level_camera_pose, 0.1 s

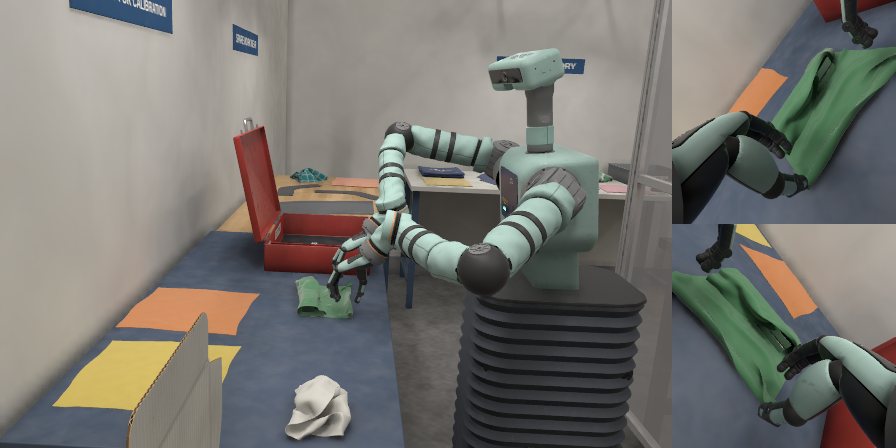R 56 482 1504, -3 100 -1, -99 -4 -14, 41, tips 12 13 104, 18 66 105, 3 66 105. L 44 482 1325, -3 100 1, 98 3 -21, 32, tips 12 -17 105, 18 -62 105, 3 -62 106. Base. Camera 528, 1 23 97, 100 -4 0
R514620626497600499401496486041t500500500i500500500m500500500 L511620581497600501598503479032t500500500i500500500m500500500 B500500500

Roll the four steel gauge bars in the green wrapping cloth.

R514621626496600499401496486041 L512620581497600501598503479041t500505500i500496500m500496500
